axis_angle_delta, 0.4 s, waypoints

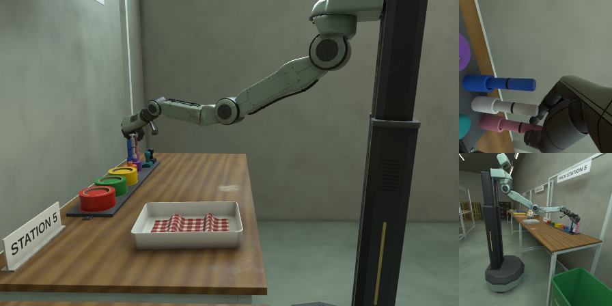R 960 -146 969, 37 -65 -67, 88 47 3, 4, tips 20 39 149, 22 70 151, 8 54 77, -13 52 68. Base. Camera -5 1141 1246, 34 -91 -22, -94 -35 1

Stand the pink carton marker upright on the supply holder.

position: 0.0 0.0 -0.3; rotation: 0.74 -0.66 0.10 0.1; gripper: 0.0; thumb: 0.0 0.5 -0.1; index: 0.1 -0.5 -0.1; middle: 0.0 0.0 0.0; ring: 0.0 0.0 -0.1
base: 0.0 0.0 0.0
